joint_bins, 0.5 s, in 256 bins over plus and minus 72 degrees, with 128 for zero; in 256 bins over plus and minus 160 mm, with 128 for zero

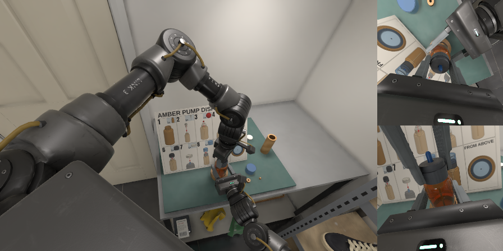R joints 31 9 -88 77 27 -8 -143, 517 136 80, 65 75 -13, 75 -66 0, 57. L joints 98 11 -128 96 -53 3 -102, 512 130 132, 1 0 -100, -99 11 -1, 45. Torso joints 840. Base. Head 33 46. Camera 118 44 737, 58 38 -72, 55 -84 0

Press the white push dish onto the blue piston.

128 128 128 128 128 128 128 175 128 128 128 128 128 128 128 143 128 128 128 128 128 128
